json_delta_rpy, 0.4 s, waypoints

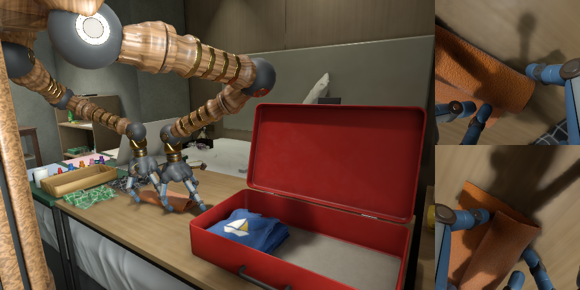R 514 24 26, 8 -2 -100, -99 15 -8, 82, tips 0 -51 179, 146 0 157, 0 50 179, -146 0 158. L 488 206 25, 8 -2 -100, -99 15 -8, 82, tips 0 51 179, 146 0 158, 0 -51 179, -146 0 158. Base. Camera -184 -768 502, 75 63 -23, 64 -77 -4

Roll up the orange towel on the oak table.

{"right": {"position": {"x": -0.1, "y": 1.0, "z": -2.5}, "rotation": {"roll": 0.0, "pitch": -0.1, "yaw": 0.0}, "thumb": {"thumb_x": 0.0, "thumb_y": 0.8, "thumb_z": 0.0}, "index": {"index_x": -0.2, "index_y": 0.0, "index_z": 0.8}, "middle": {"middle_x": 0.0, "middle_y": 0.1, "middle_z": -0.1}, "ring": {"ring_x": 0.3, "ring_y": 0.0, "ring_z": 0.2}}, "left": {"position": {"x": 0.2, "y": 0.3, "z": -2.8}, "rotation": {"roll": 0.3, "pitch": -0.3, "yaw": 0.0}, "thumb": {"thumb_x": 0.0, "thumb_y": 0.1, "thumb_z": 0.0}, "index": {"index_x": 0.4, "index_y": 0.0, "index_z": 0.2}, "middle": {"middle_x": 0.0, "middle_y": -0.1, "middle_z": -0.1}, "ring": {"ring_x": 0.3, "ring_y": 0.0, "ring_z": 0.2}}, "base": {"forward": 0.1, "left": 0.1, "turn_left": 0.0}}
